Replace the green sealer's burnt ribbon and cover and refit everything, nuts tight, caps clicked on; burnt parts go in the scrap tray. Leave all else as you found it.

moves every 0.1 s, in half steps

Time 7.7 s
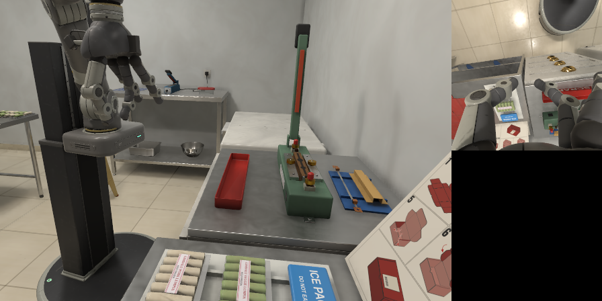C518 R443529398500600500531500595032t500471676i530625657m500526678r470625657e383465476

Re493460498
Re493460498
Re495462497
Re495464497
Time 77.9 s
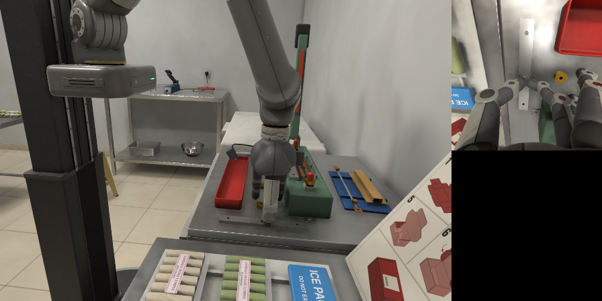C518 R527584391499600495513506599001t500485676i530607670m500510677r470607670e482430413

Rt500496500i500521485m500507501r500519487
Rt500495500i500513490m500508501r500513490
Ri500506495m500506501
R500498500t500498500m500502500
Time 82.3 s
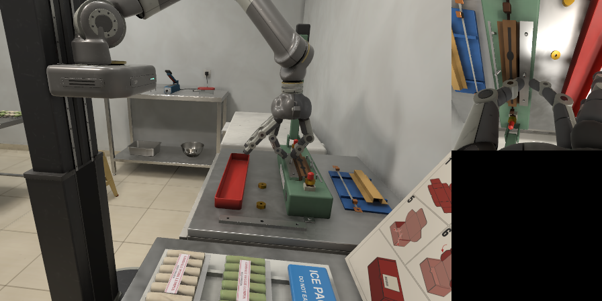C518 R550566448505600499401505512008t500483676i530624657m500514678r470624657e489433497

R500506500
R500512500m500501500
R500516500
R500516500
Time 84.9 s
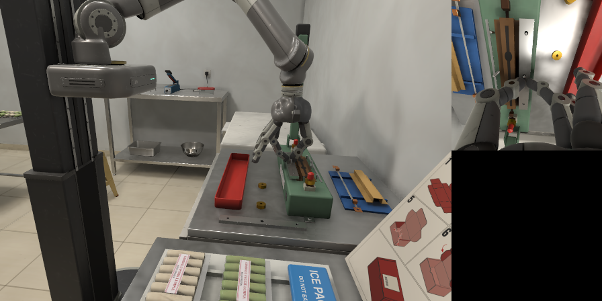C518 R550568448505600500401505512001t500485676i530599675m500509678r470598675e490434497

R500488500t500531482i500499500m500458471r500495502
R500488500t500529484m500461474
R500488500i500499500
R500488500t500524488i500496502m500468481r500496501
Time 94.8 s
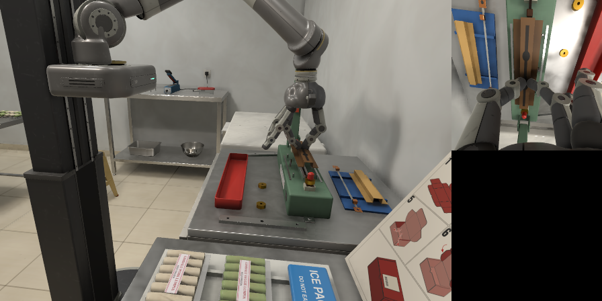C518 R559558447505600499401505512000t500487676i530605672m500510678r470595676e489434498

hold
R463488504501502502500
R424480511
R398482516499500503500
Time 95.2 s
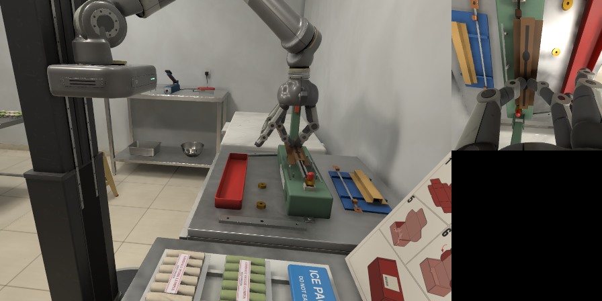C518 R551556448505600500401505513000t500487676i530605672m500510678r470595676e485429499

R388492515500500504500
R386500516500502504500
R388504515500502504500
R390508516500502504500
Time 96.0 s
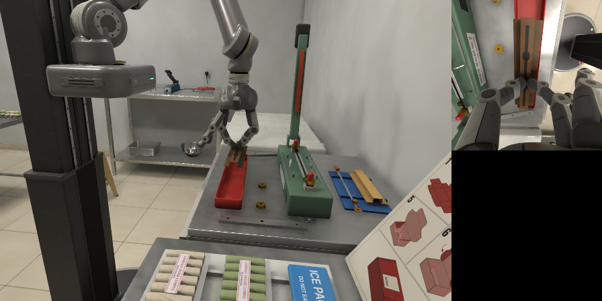C518 R511563454501600500401501515000t500487676i530605672m500510678r470595676e472417502

R497564499
R499538498
R500512500
hold
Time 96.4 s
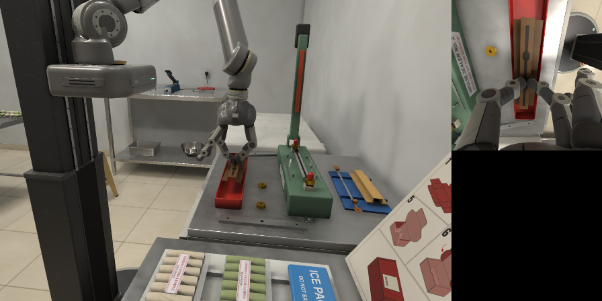C518 R510572454500600500401500515000t500487676i530605672m500510678r470595676e478423502

hold
hold
hold
hold
R496510497501498493500
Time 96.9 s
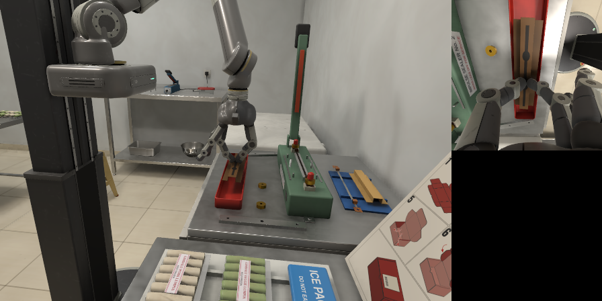C518 R510572454500600500401500515000t500487676i530605672m500510678r470595676e478423502

R493520495499496489500
R493522495
R496522497
R500520500499500498500
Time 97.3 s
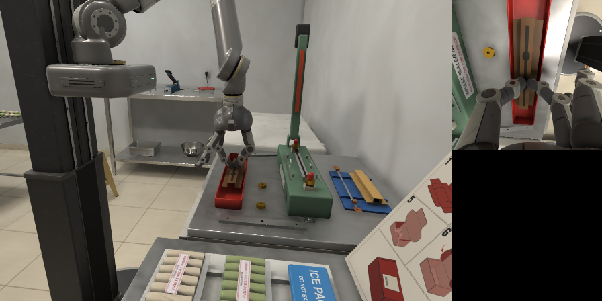C518 R509577453505600499401505513000t500487676i530605672m500510678r470595676e481424499

R500516500i500504498
R498508501t500517491i500505496m500474485r500508496
R500504500t500506497i500508494m500491495r500520489
Rt500497499i500515489m500503499r500522487
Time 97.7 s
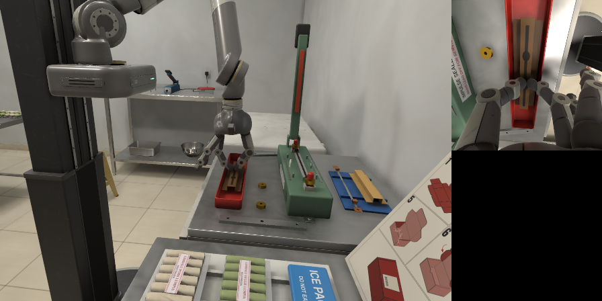C518 R509579454505600499401505513000t500487676i530610669m500510678r470603672e482426499

Rt500496500i500513490m500505500r500519487
Ri500510492m500506501r500513490
Rm500504501
Rt500499500m500501500
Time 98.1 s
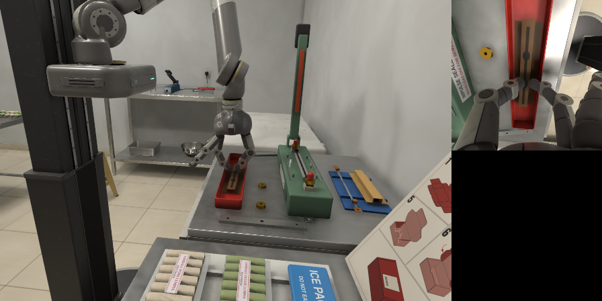C518 R509580454505600499401505513008t500483676i530624658m500515678r470624658e482426499

hold
hold
R500486500
R500468500
R500442500
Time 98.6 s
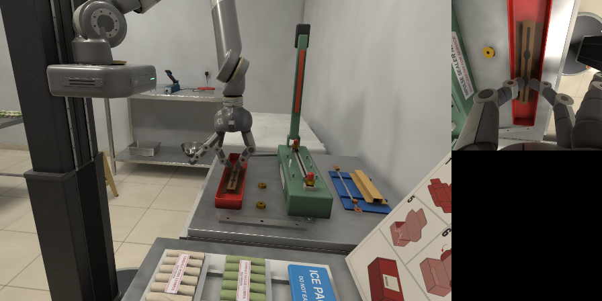C518 R510577454505600499401505513008t500483676i530625657m500515678r470625657e480423499

R501422502501498502500t500495500m500505500
R519418510504490503500t500492500m500508500
R545428521505480502500
R578458535507466505500
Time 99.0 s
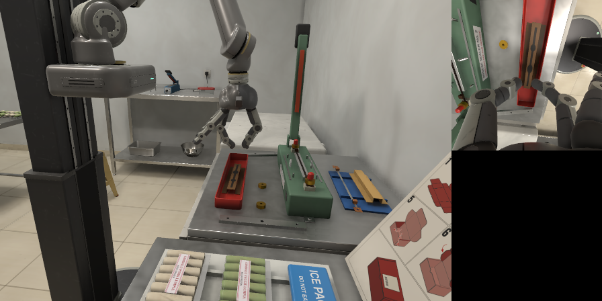C518 R512561455505600501400505507019t500478676i530625657m500520678r470625657e469412499

R602484547511452508500
R613498550511448508500
R613500550511448508500
R610500552510448510500
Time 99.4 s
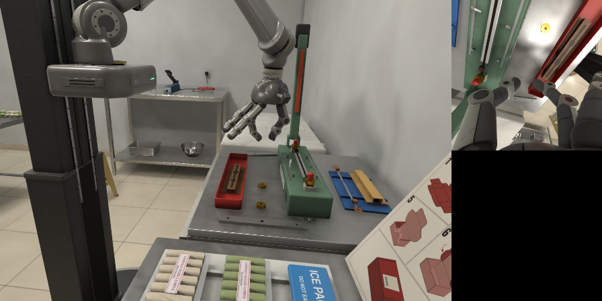C518 R534557466497600509404500473024t500475676i530625657m500523678r470625657e479420497

R610500552510450510500
R603500549509454509500
R594500545508458507500
R568498534505468504500
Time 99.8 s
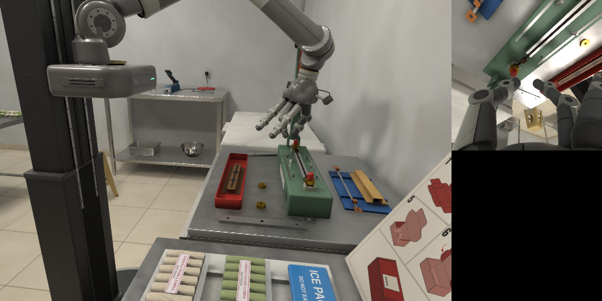C518 R557557477484598511421495439024t500475676i530625657m500523678r470625657e492435494

R531500515503486501500
R506500503
hold
hold
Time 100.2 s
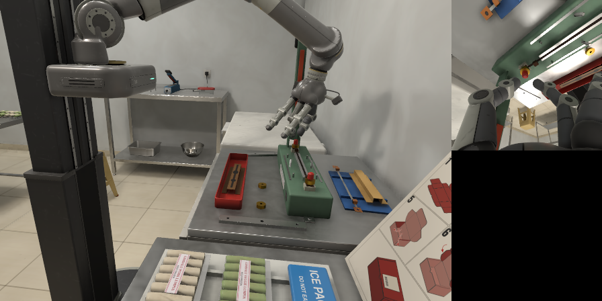C518 R564557480482598511428494431024t500475676i530625657m500523678r470625657e494439492

hold
hold
hold
R501516502
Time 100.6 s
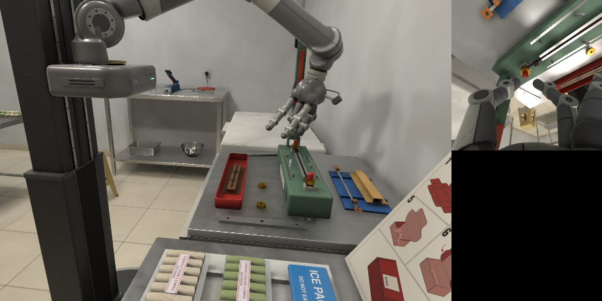C518 R564557480482598511427495431024t500475676i530625657m500523678r470625657e494438492

R502532504
R501534502
R500524500t500504500m500496500
R500514500t500505500m500495500
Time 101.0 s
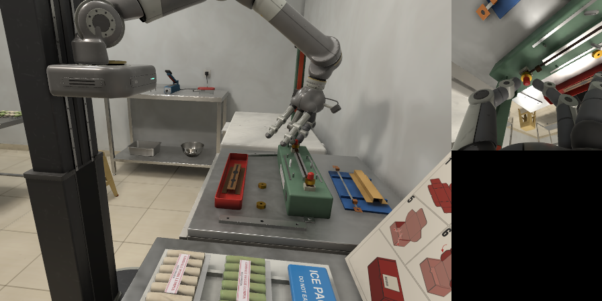C518 R564563480482598512427495431023t500476676i530625657m500522678r470625657e496442493

R500508500m500495500
Rt500505500m500495500
Rt500505500m500495500
Rt500505500m500500499
Rt500506498m500490496r500499501
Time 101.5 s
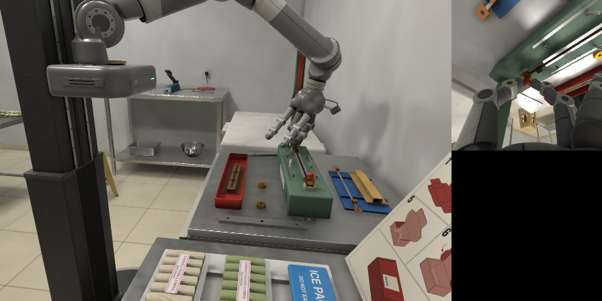C518 R564564480482598511427495431012t500482676i530625657m500517678r470625657e496443493

Rt500519490i500496503m500469484r500496503
Rt500531482i500493506m500453470r500493506
Rt500534479i500493506m500449464r500493506
R500492500t500534480i500492506r500492506
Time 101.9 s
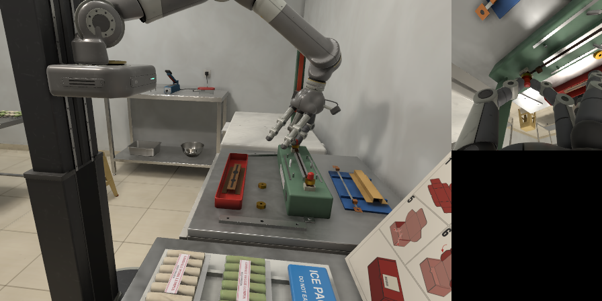C518 R564565480482598511427495431007t500484675i530619662m500515677r470619662e496443493

R499488498t500533481i500492506r500492506
R499482498i500492506r500492506
R499476498i500492505r500492505
R499478498
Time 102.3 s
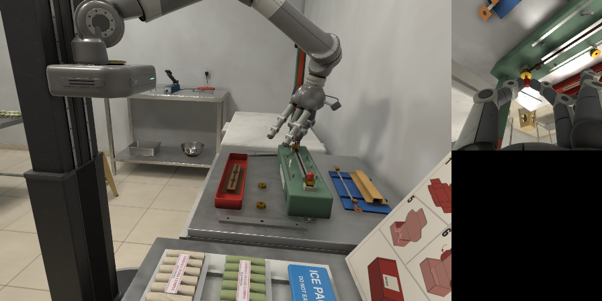C518 R564561480482598511427495431007t500484675i530607671m500515677r470607671e495441493

R500484500
R501484502i500495503r500495503
R500482500i500494503r500494503
R500486500
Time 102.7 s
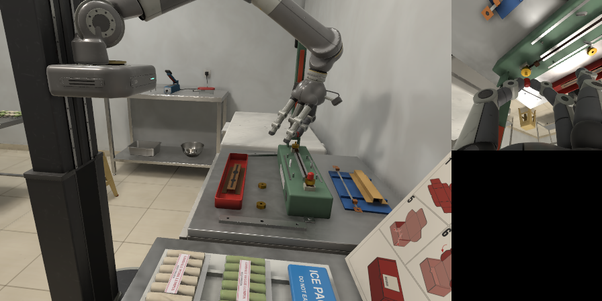C518 R564558480482598511427495432007t500484675i530602673m500515677r470602673e494439493

R500496500
Ri500496502r500496502
hold
R497498495500496500500
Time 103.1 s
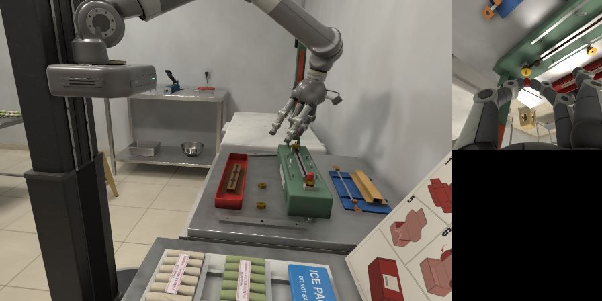C518 R564557480482598511428495431007t500484675i530597676m500515677r470597676e494439493

R481492469500482500500
R464490442500466500500
R458502430500462500500
R461520435500464500500e499490482
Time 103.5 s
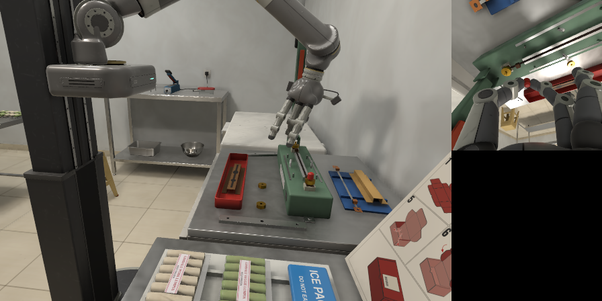C518 R556557468480598507446495416007t500484675i530596676m500515677r470596676e493434489

R476542460501476502500
R491552487
R499540498
R500522500
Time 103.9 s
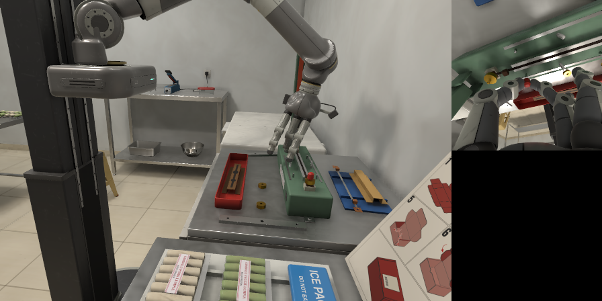C518 R554566464479598506453495412007t500484675i530596676m500515677r470596676e496438487

R500510500499500498500
R500506500
hold
hold
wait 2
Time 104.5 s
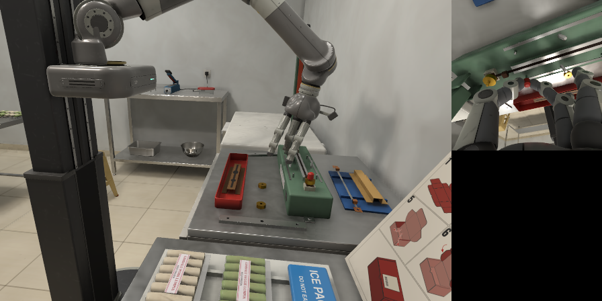C518 R554567465480598506453495412007t500484675i530596676m500515677r470596676e496438487

hold
R498504501
R497508499
R497508499
R500506500
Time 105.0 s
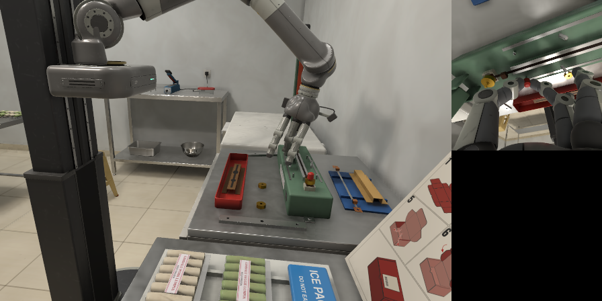C518 R554569464479598505453495412007t500484675i530596676m500515677r470596676e496439487

R500506500
R500508500
hold
hold
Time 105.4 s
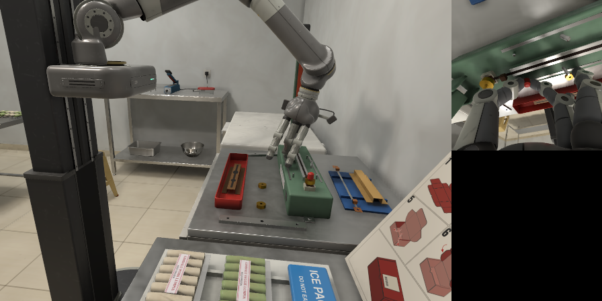C518 R554570464479598505453495412007t500484675i530596676m500515677r470596676e497440487

hold
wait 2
Rt500518492m500471486
R500500500t500501500m500499500
Rt500498500m500501500
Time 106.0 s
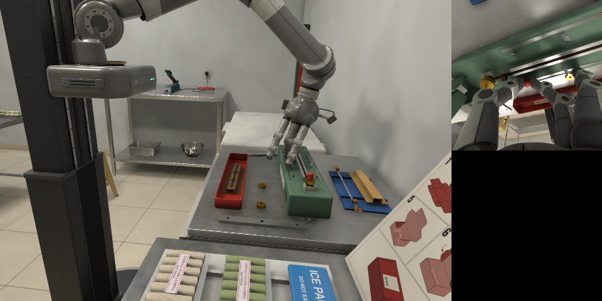C518 R554570465480598506453495412010t500483675i530596676m500517678r470596676e497440487

R500502500t500497500m500501499
Rt500497499m500502499
R500500500
Rt500498500
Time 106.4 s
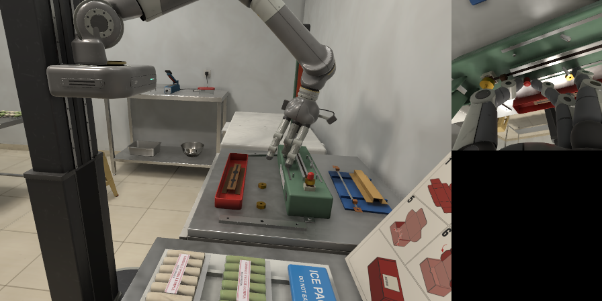C518 R554570465480598506452495412015t500480674i530596676m500519677r470596676e497440487

Ri500509495m500501500r500509495
Rt500498501i500517490r500517490
Rt500498501i500520487m500501500r500522486
Rt500498501i500516489r500516489
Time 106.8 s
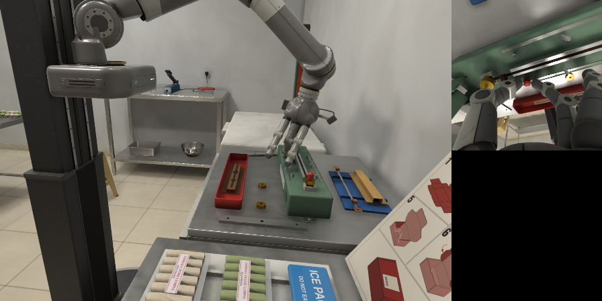C518 R554570465480598506453495412018t500479675i530614665m500520677r470615665e497440487

Rt500498501i500510492r500509493
Rt500497501i500505496
R501480502500504500500
R502444504501514502500r500501499
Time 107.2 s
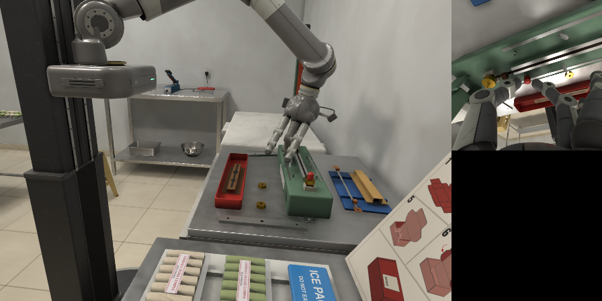C518 R554567465480598506450495413020t500477676i530621660m500520677r470621660e496439487

R505432509501538502500t500494500i500502499m500506500r500502498
R509454518502568504500i500502498m500506501r500503498
R513480525505588504500i500502498r500503498
R516494525506596503500
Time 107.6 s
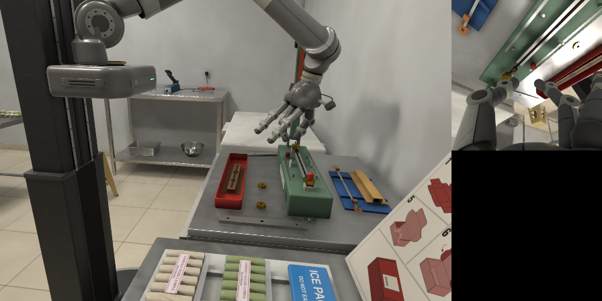C518 R556558469483597516417495444030t500472676i530623658m500525678r470624657e493434489

R513498525505596502500m500501500
R511498526505594502500
R512500527506596499500r500500499
R514502526506596499500
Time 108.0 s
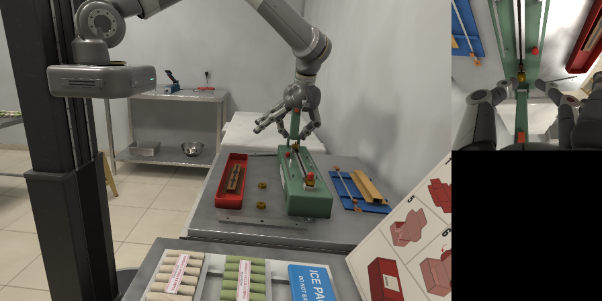C518 R560558476502596528403495524032t500471676i530624657m500526678r470622659e490434495

R511506526505590497500r500502498
R511518524503580496500r500505496e474512562
R508520519501558497500e482518551
R503510510502526499500i500501500r500503498e490508524
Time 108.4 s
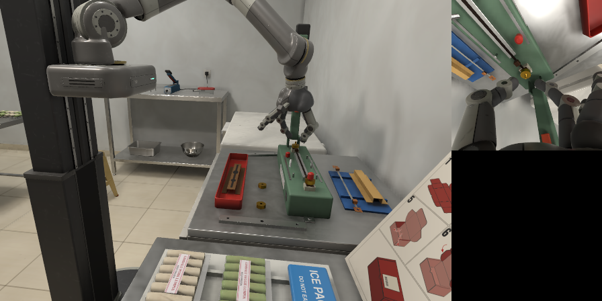C518 R563561480518595525428495569032t500471676i530624657m500526678r470625657e485436506

hold
hold
hold
hold
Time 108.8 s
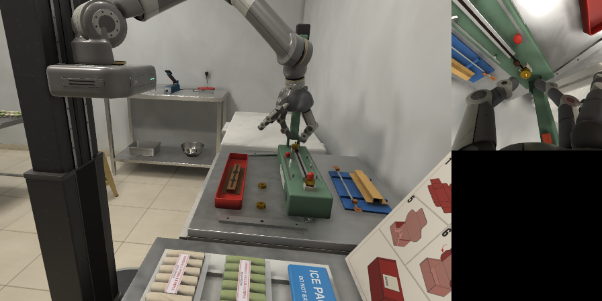C518 R563561480518595526428495569032t500471676i530625657m500526678r470624658e485436507

hold
hold
hold
R502516499
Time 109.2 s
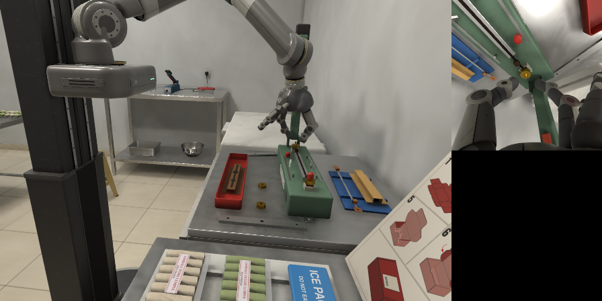C518 R563561480518595526428495569032t500471676i530625657m500526678r470624658e485436507

R502530499
R502530499
R500520500t500504500m500495500
R498512501t500505500
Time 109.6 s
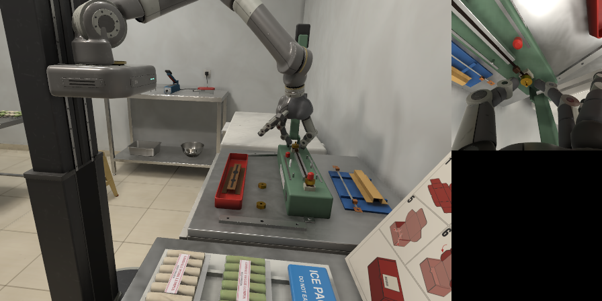C518 R563567480518595526428495569028t500473676i530625657m500524678r470624658e487439506

R500506500t500505500m500495500
Rt500505500m500495500
R500502500t500499500m500495500
Rt500506498i500499501m500489496r500500499
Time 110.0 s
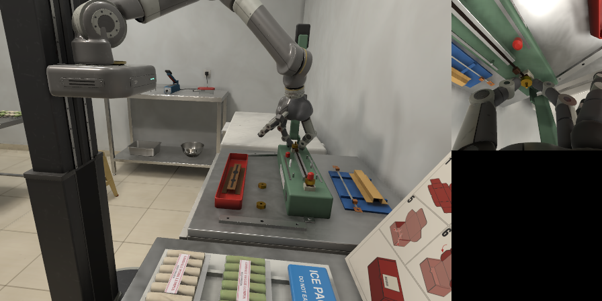C518 R563568480518595526428495569022t500475676i530625657m500520679r470623658e488440506

Rt500521491i500495504m500469484r500497502
R501500497500492500500t500534483i500493506m500453470r500494505
R503500496500452500500t500536481i500493506m500450467r500494505
R503498496500408500500i500492506m500450467r500495504
